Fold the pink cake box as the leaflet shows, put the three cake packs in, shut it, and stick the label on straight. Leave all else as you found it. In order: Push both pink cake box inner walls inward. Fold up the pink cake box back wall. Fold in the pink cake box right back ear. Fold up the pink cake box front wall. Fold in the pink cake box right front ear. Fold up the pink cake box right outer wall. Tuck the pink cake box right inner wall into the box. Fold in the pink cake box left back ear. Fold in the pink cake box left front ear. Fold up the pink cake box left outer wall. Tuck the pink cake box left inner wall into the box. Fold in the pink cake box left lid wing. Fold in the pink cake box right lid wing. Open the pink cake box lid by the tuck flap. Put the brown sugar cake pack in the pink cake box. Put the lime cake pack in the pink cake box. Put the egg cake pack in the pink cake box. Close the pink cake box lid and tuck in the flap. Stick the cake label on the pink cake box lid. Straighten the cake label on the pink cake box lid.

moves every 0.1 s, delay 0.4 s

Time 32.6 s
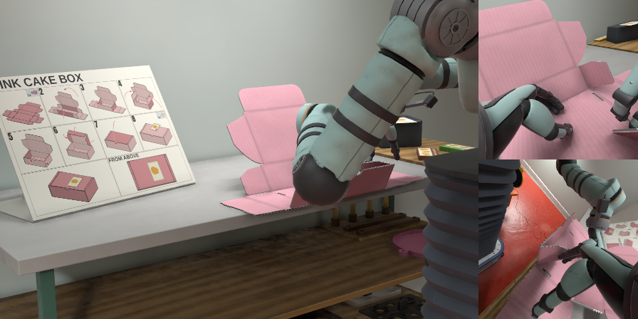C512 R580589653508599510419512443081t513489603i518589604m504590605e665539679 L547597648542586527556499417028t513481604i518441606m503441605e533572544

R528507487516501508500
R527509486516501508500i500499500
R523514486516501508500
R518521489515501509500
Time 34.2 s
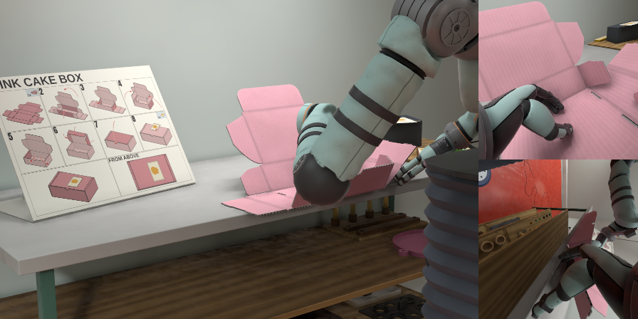C512 R600598659468572561415507448081t513489603i518589604m506589605e700550667 L547597648542587527556499417029t513481604i518441606m503438605e533572544

R483496503481496496500m497501499 Lm498494504
R483495503481497495500 Lm498494504
R485496505483499494500e463461515 Lm498495504
R485496509486500494500m499503499e473482506
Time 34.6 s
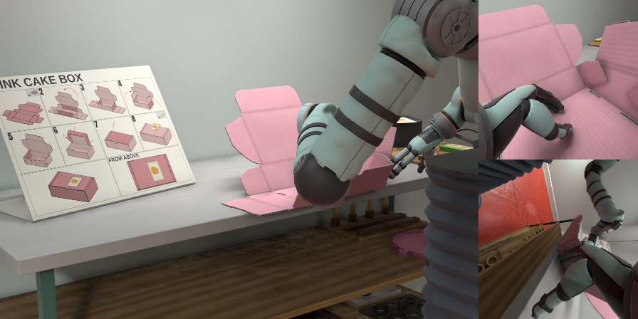C512 R594596660465585539421495440081t513489603i518589604m504589606e693537677 L547597649542587528556499417030t513481604i518441606m503437606e533572544

R486495507489500495500m500504499e487503500 Lm497495503
R492496502493500497500e495507499 Lm497495503
Rm500505499e498503500
R498499500m501506499 Lm497496502
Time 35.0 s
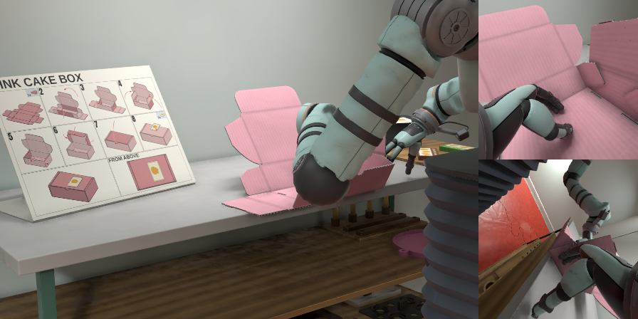C512 R588595661469594512423483439081t513489603i518589604m502587605e679521685 L547597649542587528556500417029t513481604i518441606m504438606e533572544

R498499500500500500500 Lm497497502
Rm501506499
Rm500506499 Lm497498502
R502497504500500500500m500506499
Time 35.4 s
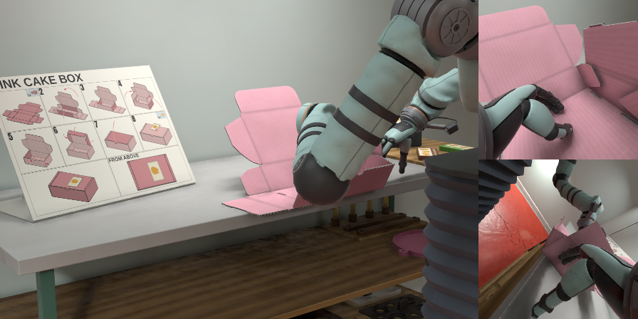C512 R585595663474597502422480441081t513489603i518589604m502587605e676522685 L547597649542587528556500417029t513481604i518441606m504438606e533572544

R512491520499498502500 L501509497
R523485534498498503500 L502506497497499498500m497499503
R530484535497504502500 L503498498496497499500
R529486529497511500500m500498500e531487496 L503490498496496499500m497501502
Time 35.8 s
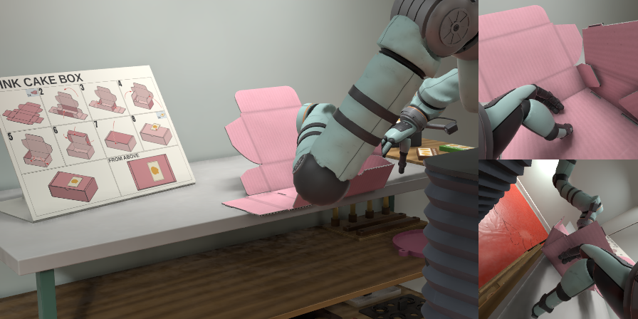C512 R584595663474596502422480441081t513489603i518589604m503589606e676523685 L547597649542587528556499417029t513481604i518441606m504438606e533572544

R521488518495514498500m500496500 L504485498496497499500m499502500
R512489510493516498500m500496501 L504482497496498499500t500503500i500496500m501500498
R506491506492516499500 L504482497497498498500t500509500i500491500m502494498
R502492505491515500500 L504484497497499498500t500514500i500486500m502488498
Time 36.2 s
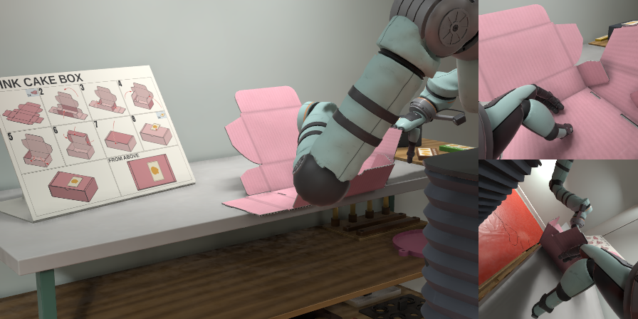C512 R592590673471596500423476441081t513489603i518589604m503594605e689525682 L547597648542587527557498418030t513481604i518441606m503437607e534573545

R499493505490515500500 L504486496496500499500t500517500i500483500m502483499
R497494503490514500500 L504486496496500499500t500518500i500482499m501482499
R496494502490514500500 L504486497496500499500t500517499i500484499m501483500
R495493502490514501500 L504487497496500499500
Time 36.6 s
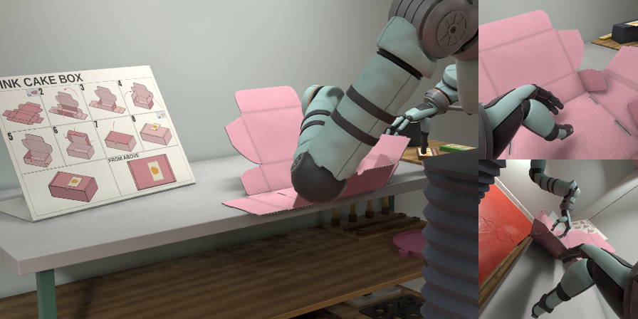C512 R600585681472596496411473465081t513489603i518589604m503590605e697518681 L549590648542588524561492421034t512484604i518437606m502437606e533572548

R495494502489514501500 L505488496496500498500i500495499
R494495502489513500500 L505489495496500498500
R493496503489513500500 L506490495496501498500
R492497503488513500500 L506491495496501497500
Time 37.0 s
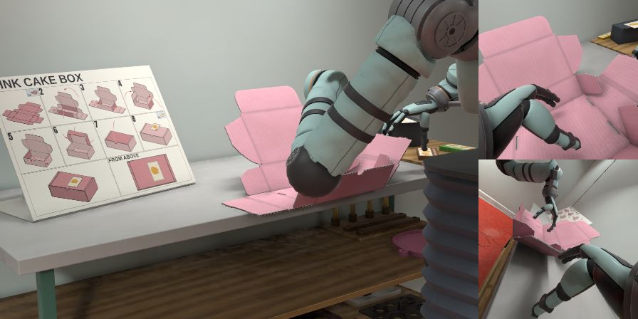C512 R599583683470595488405469490081t513489603i518589604m503590606e697516681 L551584646543588519561487422076t512505605i518416605m503416606e531570552

R491498504488512500500 L506492494495500497500
R490499504488512500500 L507493493495500497500
R489500504487512499500 L508495493495500497500
R489502504486511499500 L509496493494500496500
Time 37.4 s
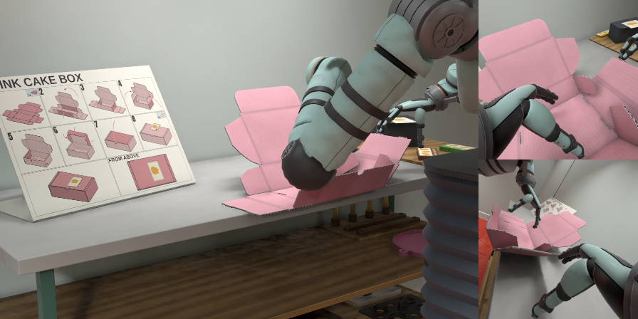C512 R596581684466591478406469516081t513489603i518589604m503590606e696513682 L553579644546588513560481422080t512510603i518411604m504411606e529568555

R489502504486511500500 L509497492494501496500
R489503505487511500500 L509497492495501496500
R488504504487510499500 L509497492495500496500
R489504503486510499500 L508498492494500496500
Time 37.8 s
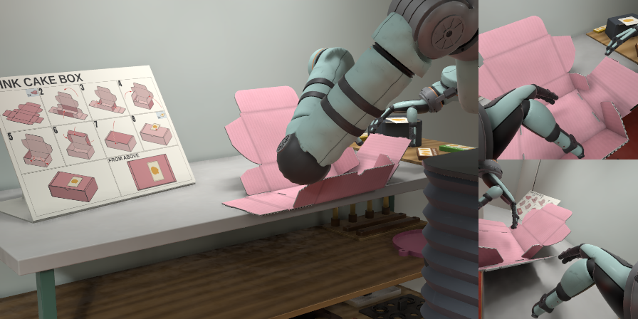C512 R592581686462587468410474536081t513489603i518589604m503590606e691513684 L556577642549587508559473424080t512510603i518411604m504411606e528566557

R489504503486511500500e490512500 L508499493494500496500
R489505503486511500500e489512500 L509501493495500496500
R490505503486510499500e489509500 L508504493496500497500
R490505502487510499500e489509500 L507510493497501497500
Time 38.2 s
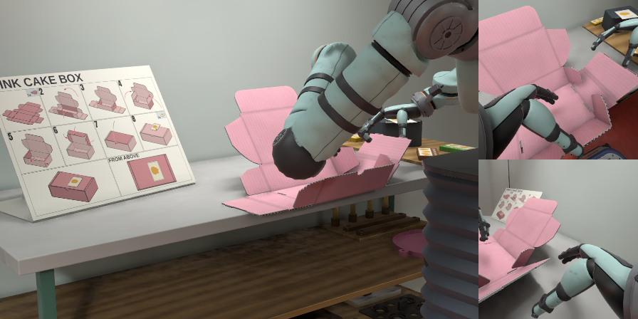C512 R586582688456578456419486557081t513489603i518589604m503590606e686515684 L561576638555584499557462427080t512510603i518411604m504411606e526564559

R490504502487511500500 L505519495
R491504501489509500500 L503526496499500500500e517517490
R495502499494505500500 L501527498
R499499499498502500500 L499525500
